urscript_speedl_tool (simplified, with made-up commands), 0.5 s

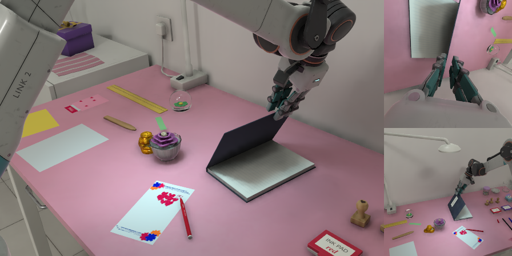R 167 452 897, -25 88 39, -48 -47 74, 16. Camera 1351, -4 48 88, 100 8 0

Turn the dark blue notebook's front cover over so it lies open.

speedl(in_tool([0.001, 0.002, 0.000, 0.01, 0.00, 0.00]), a=5)
rq_move(254)
